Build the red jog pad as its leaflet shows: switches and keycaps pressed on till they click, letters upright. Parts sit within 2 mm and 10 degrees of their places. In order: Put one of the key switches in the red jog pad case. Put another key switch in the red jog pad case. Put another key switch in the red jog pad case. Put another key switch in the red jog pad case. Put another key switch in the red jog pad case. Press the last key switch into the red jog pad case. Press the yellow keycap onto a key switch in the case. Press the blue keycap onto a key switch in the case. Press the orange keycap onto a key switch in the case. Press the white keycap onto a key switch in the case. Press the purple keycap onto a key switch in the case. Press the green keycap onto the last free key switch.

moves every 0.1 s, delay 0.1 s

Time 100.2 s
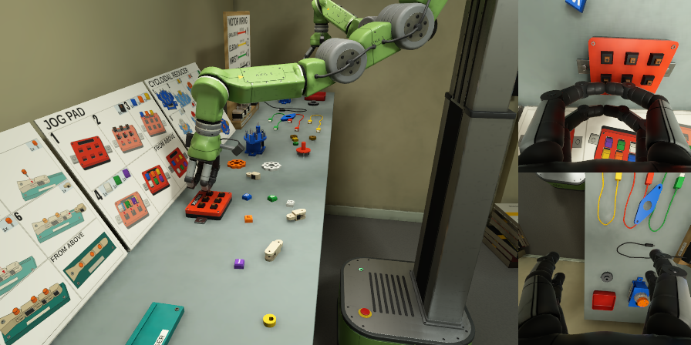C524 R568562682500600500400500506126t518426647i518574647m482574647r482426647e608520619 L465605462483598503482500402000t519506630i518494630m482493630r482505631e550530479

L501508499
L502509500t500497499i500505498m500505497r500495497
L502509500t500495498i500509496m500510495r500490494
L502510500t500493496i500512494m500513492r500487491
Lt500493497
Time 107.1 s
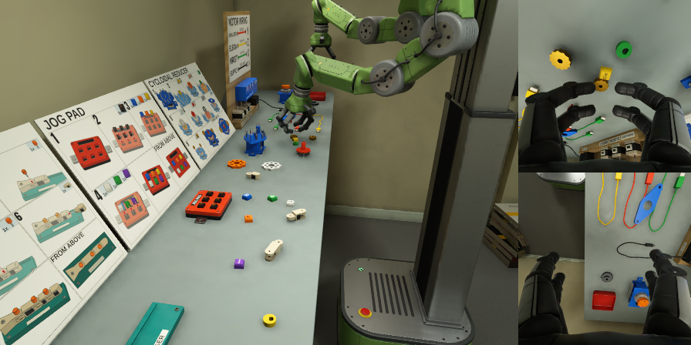C524 R568563682500600500400500506126t518426647i518574647m482574647r482426647e608521619 L532606585487595528410500456024t519520631i518480630m482480630r482520631e593546511

L501514499500505500500
L501508499
hold
L501500499
hold
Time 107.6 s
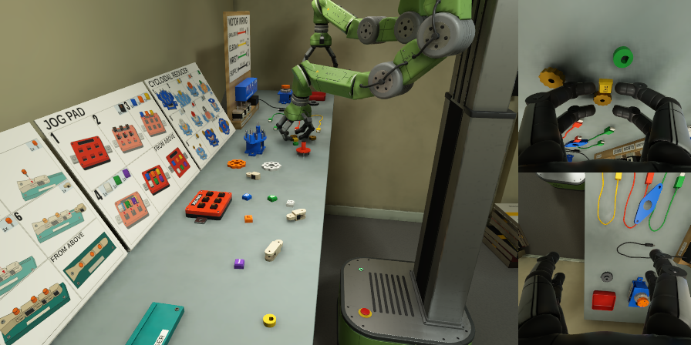C524 R568563682500600500400500506126t518426647i518574647m482574647r482426647e608521619 L533612585490595529406500467024t519520631i518480630m482480630r482520631e592547511

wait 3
Lt500495500i500505500m500505500r500495500
hold
Li500505500m500505500r500495500
Lt500497500i500505500m500505500r500495500
Lt500502500i500505500m500505500r500495500
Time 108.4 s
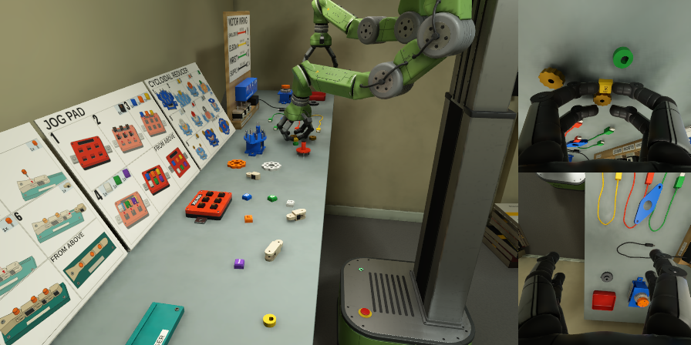C524 R568563682500600500400500506126t518426647i518574647m482574647r482426647e608521619 L533612585490595529406500466015t519516631i518485631m482484630r482515631e592547511

Li500502500m500505500r500495500
Li500499500m500505500r500495500
Lm500505500r500495500
Lm500505500r500495500
Lm500505500r500495500
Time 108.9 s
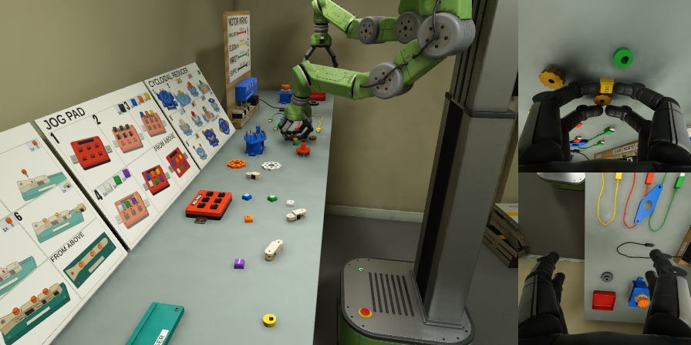C524 R568563682500600500400500506126t518426647i518574647m482574647r482426647e608521619 L533612585490595529406500466016t519518631i518486631m482492631r482508631e592547511

Lt500495498i500504498m500502498r500497498
Lt500492497i500510495m500507495r500493495
Lt500493500i500505500m500503499r500498499
Lt500497499i500503498m500504498r500496498
Lt500495497i500508495m500508496r500492496
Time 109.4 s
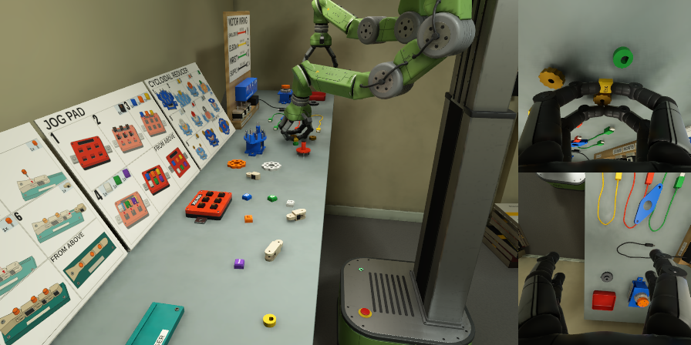C524 R568562682500600500400500506126t518426647i518574647m482574647r482426647e608521619 L533612585490595529406500466012t519515631i518487631m482493630r482506630e592547511

Lt500492494i500513491m500513492r500487492
Lt500492495i500513492
Lt500491495i500514492r500487492
hold
hold
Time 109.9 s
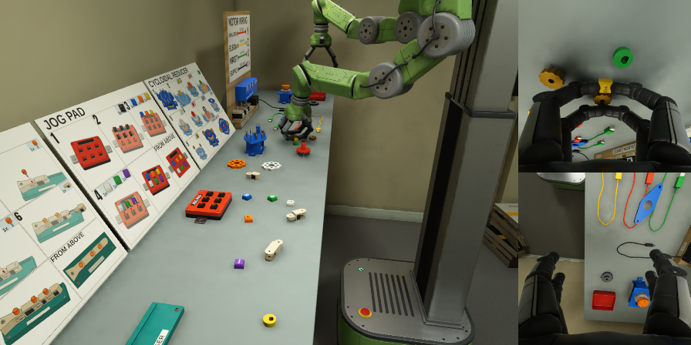C524 R568563682500600500400500506126t518426647i518574647m482574647r482426647e608521619 L533612585490595529406500466012t519515631i518486631m482494630r482505630e592547511

L501489498
L501476496500497500500e502499497
L501462486500487500500e509498491
L503455473500476500500
L505460459500467500500
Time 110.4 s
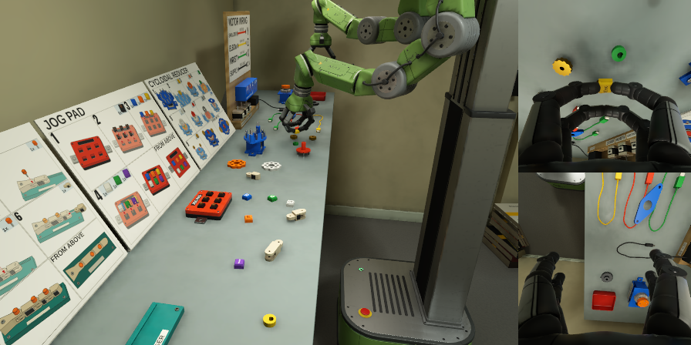C524 R567563682500600500400500506126t518426647i518574647m482574647r482426647e608521619 L533601581486595528410500456012t519515631i518486631m482494630r482505630e594547509

L506472449500461500500
L507482444500459500500
L507487443500459500500
L508491445499464500500
L508493449499470499500
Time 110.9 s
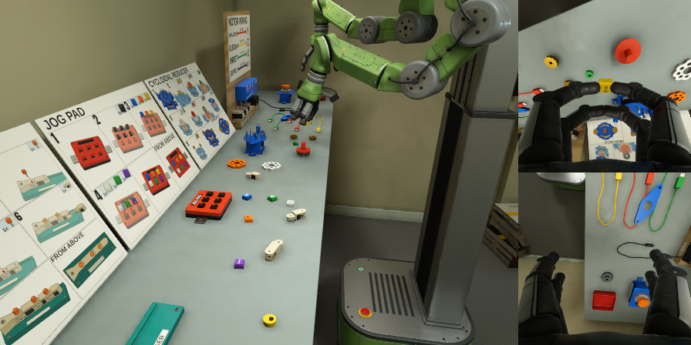C524 R568562682500600500400500506126t518426647i518574647m482574647r482426647e608520619 L536589555472595514458501409012t519515631i518486631m482494630r482505630e607544495

L507496461499480499500
L505497474499488500500
L503499486
hold
hold
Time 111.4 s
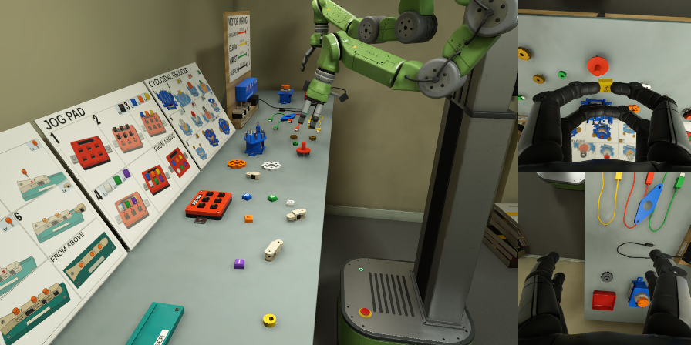C524 R568562682500600500400500506126t518426647i518574647m482574647r482426647e608520619 L538587540470595505482500402012t519515631i518486631m482494630r482505630e615542488

hold
hold
L501499499 B500505500
B500515500
B500526499
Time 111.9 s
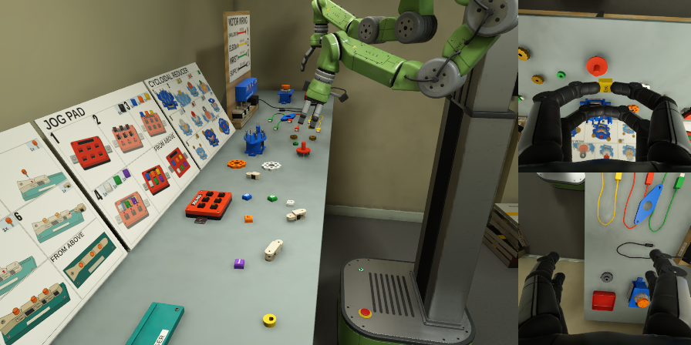C524 R567563681500600499400500506126t518426647i518574647m482574647r482426647e608520619 L538587540470595505482499402012t519515631i518486631m482494630r482505630e615542488

B500536499
B501545499
B501553499
B501560498
B500565498
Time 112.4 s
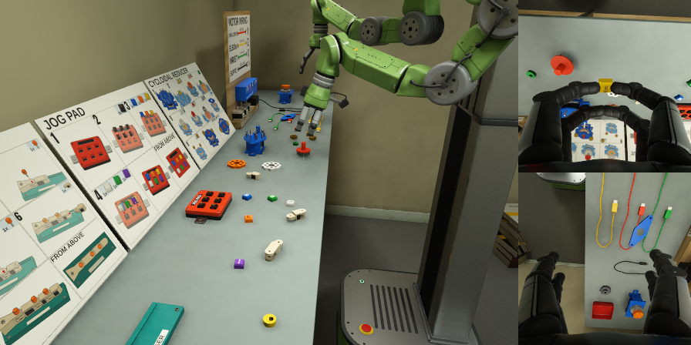C524 R564562659500600500400500506126t518426647i518574647m482574647r482426647e604520600 L534587518470595505482500402012t519515631i518486631m482494630r482505630e612542468

B500568498
B500568499
B501569499
B501567499
B501563498
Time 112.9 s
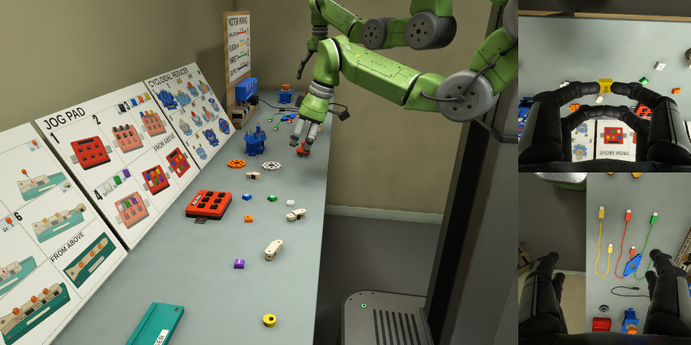C524 R558562625500600500400500507126t518426647i518574647m482574647r482426647e598520566 L527587484470595505481500402012t519515631i518486631m482494630r482505630e605542435

B500557498
B500551499
B500543499
B501533499
B500523499
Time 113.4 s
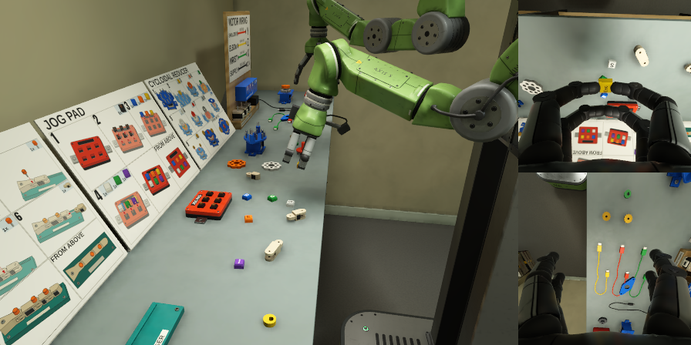C524 R553562599500600500400500508126t518426647i518574647m482574647r482426647e593520538 L522587458470595506481500402012t519515631i518486631m482494630r482505630e599542407

B500512500
hold
hold
hold
hold
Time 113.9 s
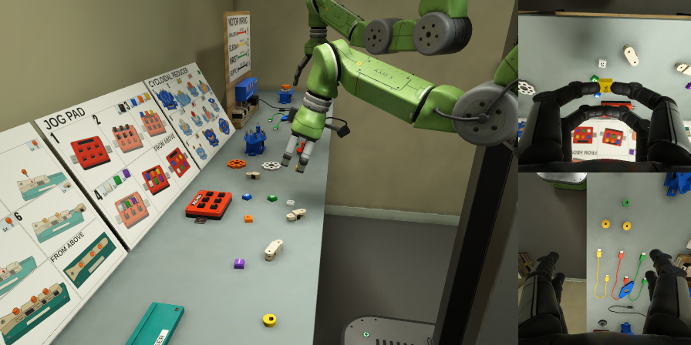C524 R552563595500600500400500508126t518426647i518574647m482574647r482426647e592520532 L521587454470595506481500402012t519515631i518486631m482494630r482505630e597542401

hold
hold
hold
hold
hold
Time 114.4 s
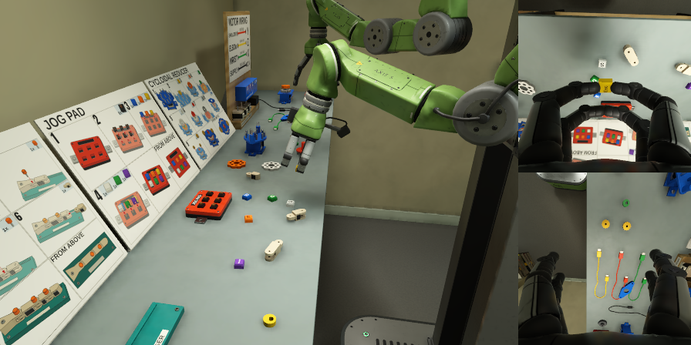C524 R552562595500600500400500508126t518426647i518574647m482574647r482426647e592520532 L521587454470595506481500402012t519515631i518486631m482494630r482505630e597542401

L490502500500494500500
L477504500500487500500
L463507501500475500500t499491495i501514493
L456508501500465500500
L455508500500460501500
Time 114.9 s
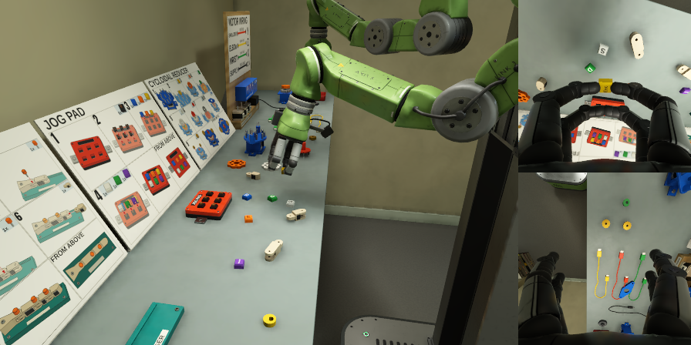C524 R553562595500600500400500508126t518426647i518574647m482574647r482426647e592520532 L510590454470595498506500400012t519515631i518486631m482494630r482505630e591542407

L458507499500459501500i501514492
L462507499500458501500
L463507500500458501500
L463507501500458501500
L462508501500459501500
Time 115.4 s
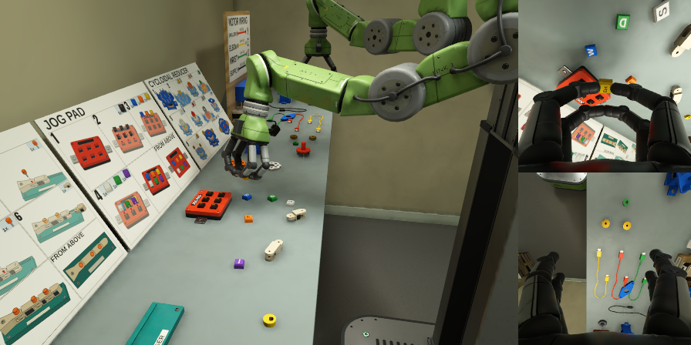C524 R553562595500600500400500508126t518426647i518574647m482574647r482426647e592521532 L489594454479595477572499430012t518514631i518487631m482494630r482505630e568538423

L462508502500463501500
L464507503501468501500
L471505502501477501500
L480502501501486501500
L491501500
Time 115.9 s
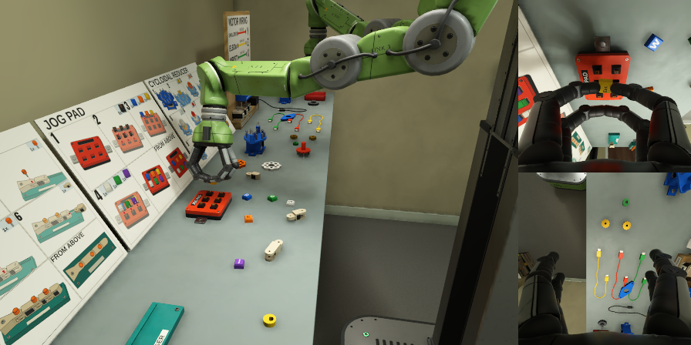C524 R552563595500600500400500508126t518426647i518574647m482574647r482426647e592521532 L471598455495595469598499479012t518514631i518487631m482494630r482505630e542525435

hold
L502499499500500501500
L501499499
hold
hold
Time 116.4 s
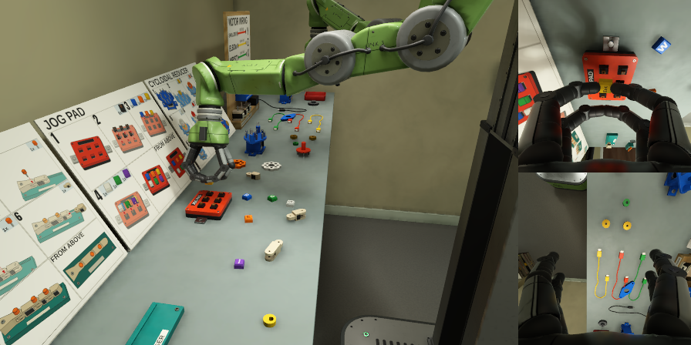C524 R553562595500600500400500508126t518426647i518574647m482574647r482426647e592520532 L470598455495595469598500482012t518514631i518487631m482494630r482505630e539524437

hold
hold
hold
L501502500
L500505501
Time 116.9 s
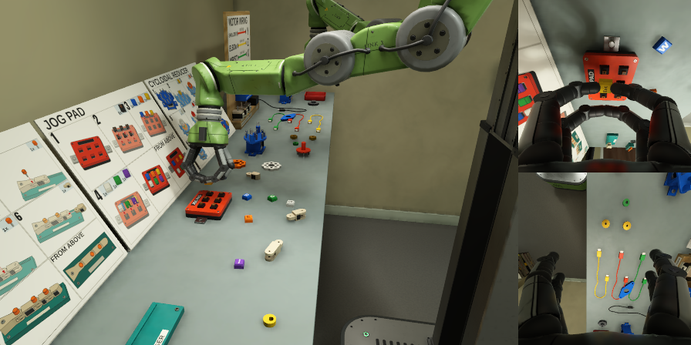C524 R552563595500600500400500508126t518426647i518574647m482574647r482426647e592520532 L470599455494595469598500482012t518514631i518487631m482494630r482505630e539524437

L500507501
L500507501
L501508500
L501506499
L501504498
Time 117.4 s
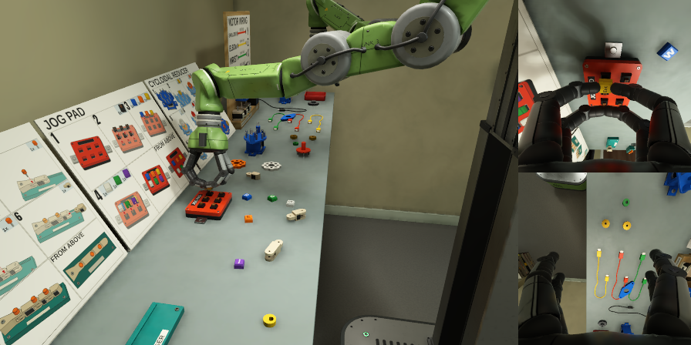C524 R552563595500600500400500508126t518426647i518574647m482574647r482426647e592520532 L470603456495595469598499482012t518514631i518487631m482494630r482505630e538524438

L501502499
L501501499
hold
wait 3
L501500498
L501501498
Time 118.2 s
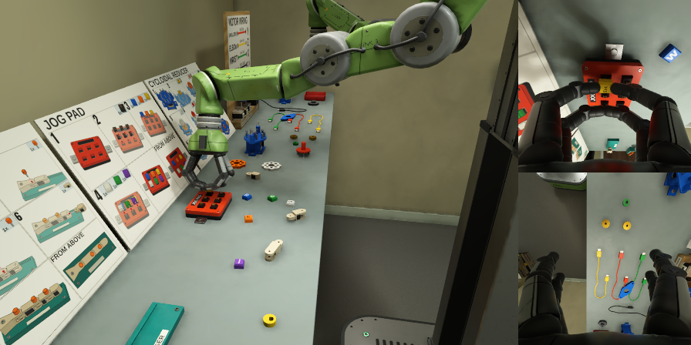C524 R552563595500600500400500508126t518426647i518574647m482574647r482426647e592520532 L469604456494595469598500482012t518514631i518487631m482494630r482505630e538524438

L501502498
L501503499
L501503499
L501503498500499500500
hold
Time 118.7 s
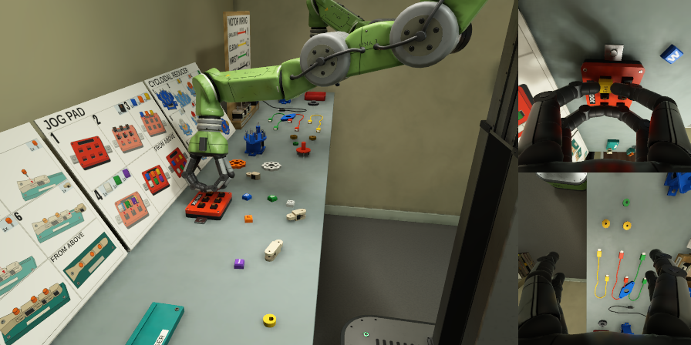C524 R553563595500600500400500508126t518426647i518574647m482574647r482426647e592520532 L469605456494595469598500482012t518515631i518487631m482494630r482505630e537524438

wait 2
Li499514491
Li499514492
hold
Li499514492
Li499514492
L501502499i499514492
L501503499i499514492
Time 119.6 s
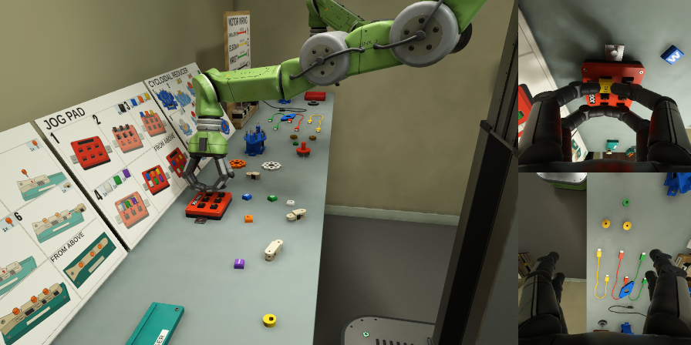C524 R553563595500600500400500508126t518426647i518574647m482574647r482426647e592520532 L469605456495595469598500483012t518515631i518487631m482494630r482505630e537524438

L501505498i498514492
L501507498i498514492
L501509498i498514492
Li498513493
Li498513494
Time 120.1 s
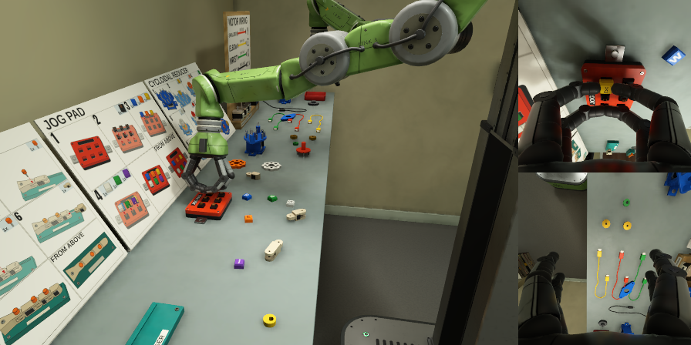C524 R553562595500600500400500508126t518426647i518574647m482574647r482426647e592520532 L469606456494595469598500482012t518516630i518487630m482494630r482505630e536524438

Li498513494
Li498513494
Li498513494
Li498513494
L502506498i498513494
L502503498i498513494
L502500498t500492497i498510496m500510495r500490495
L502499498t500497499i499504499m500504499r500496499
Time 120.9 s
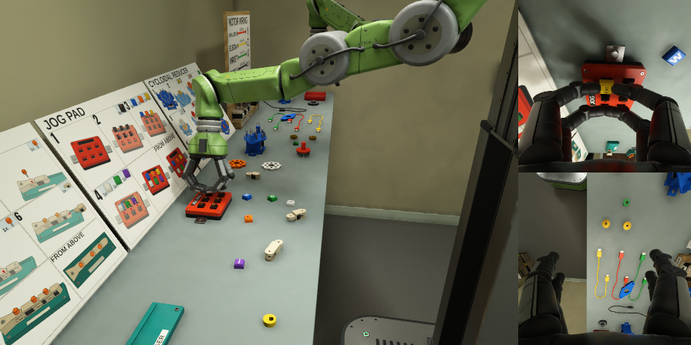C524 R553563595500600500400500508126t518426647i518574647m482574647r482426647e592521532 L469606456495595470598500482012t518516630i518487630m482494630r482505630e537524438

Lt500501500i500500499m500499500r500501500
Lt500502499i500499499
Lt500503500i500498500m500498499r500502499
Lt500503500i500497500m500498499r500502499
Lt500505500i500494500m500494499r500506499
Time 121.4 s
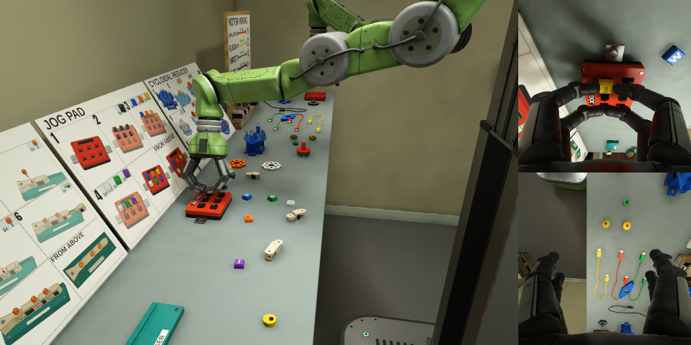C524 R553562595500600500400500508126t518426647i518574647m482574647r482426647e592520532 L470606456495595469598500483016t518518630i518486630m482492630r482507631e537524438

Lt500502500i500494500m500491500r500510500
Lt500499500i500497500
Li500500501m500494501
hold
hold
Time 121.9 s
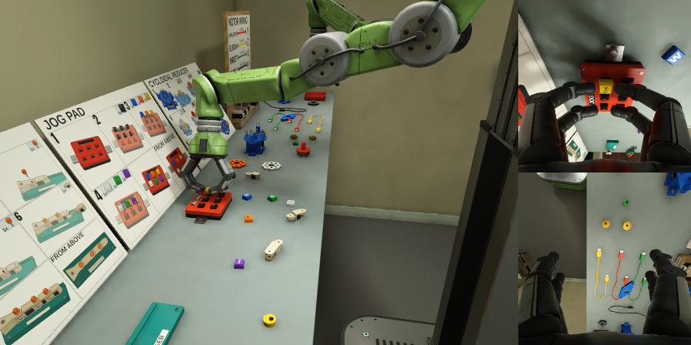C524 R552562595500600500400500508126t518426647i518574647m482574647r482426647e592520532 L470606456495595469598500483022t518519630i518481630m482483630r482517631e537524438

Li500501500
Lt501499500
hold
L501497499t500502500i500498500m500498500r500502500
L501489499
L502480500501503500500r500502500
L511473501501514500500e521511491
L522472502502526500500
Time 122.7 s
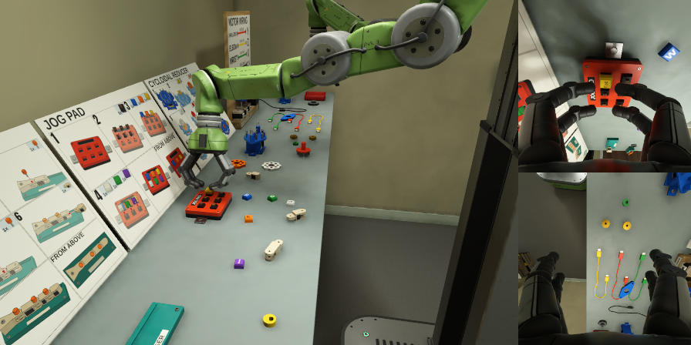C524 R552563595500600500400500508126t518426647i518574647m482574647r482426647e592520532 L470602456494595470598500481024t518520630i518480631m482481631r482519631e538524437

L530479504502534499500
L531488505502537498500
L530496506501535498500
L527499505501529498500
L522500504500521498500
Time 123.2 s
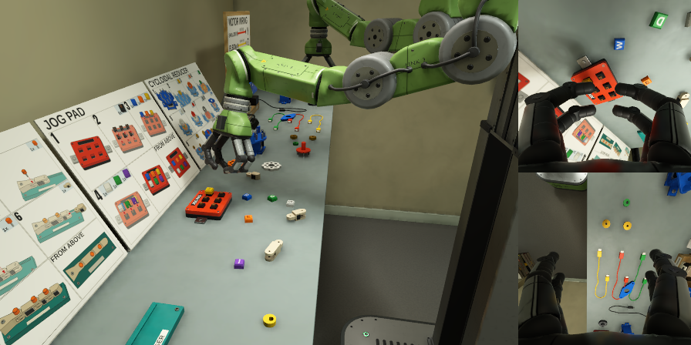C524 R553562595500600500400500508126t518426647i518574647m482574647r482426647e592520532 L482593459481596480573501432024t518520630i518480631m482480631r482520631e558534428

L517500503500513499500
L510500501500506499500
hold
hold
hold
